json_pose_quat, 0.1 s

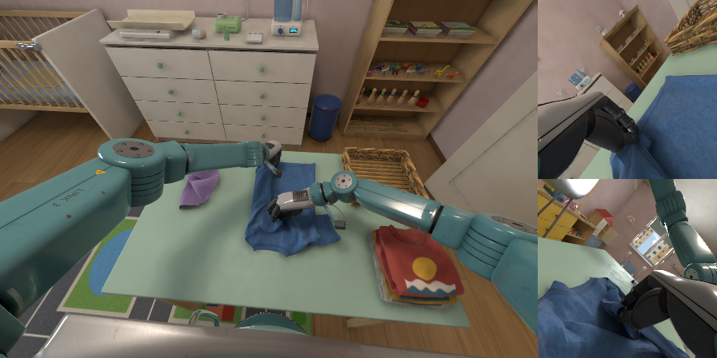R 428 9 816, -3 41 -91, -8 91 41, 0, tips 15 39 125, 22 52 126, 5 51 126. L 654 30 809, 20 -7 -98, -92 34 -21, 0, tips 14 -38 124, 24 -49 125, 4 -51 125. Base. Camera 135 7 1378, 61 5 -79, 9 -100 0
{"right": {"position": [0.428, 0.009, 0.816], "rotation": [0.006, 0.043, -0.977, -0.208], "gripper": 0.000, "thumb": [0.015, 0.039, 0.125], "index": [0.022, 0.052, 0.126], "middle": [0.005, 0.051, 0.126]}, "left": {"position": [0.654, 0.030, 0.809], "rotation": [0.061, -0.569, 0.815, -0.085], "gripper": 0.000, "thumb": [0.014, -0.038, 0.124], "index": [0.024, -0.049, 0.125], "middle": [0.004, -0.051, 0.125]}, "base": [0.000, 0.000, 0.000]}

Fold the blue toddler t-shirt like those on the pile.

{"right": {"position": [0.428, 0.007, 0.816], "gripper": 0.031, "thumb": [0.015, 0.022, 0.124], "index": [0.021, 0.071, 0.126], "middle": [0.004, 0.069, 0.125]}, "left": {"position": [0.655, 0.029, 0.809], "gripper": 0.033, "thumb": [0.015, -0.021, 0.124], "index": [0.021, -0.072, 0.125], "middle": [0.004, -0.073, 0.125]}}
